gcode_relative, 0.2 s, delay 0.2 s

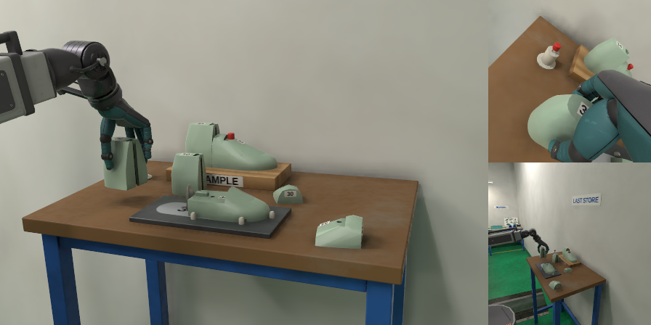R 571 -285 90, -9 5 -99, 89 -45 -10, 55, tips 16 12 123, 21 83 123, 4 83 123, -12 81 120, -28 77 107. Base. Camera -461 -603 360, 96 6 -26, 6 -100 -3

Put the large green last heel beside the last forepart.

G91 G1 X-21.0 Y-35.2 Z16.4 A0.0 B-0.3 C3.1 S40.6
M100 (thumb) -1.2 -0.1 0.1
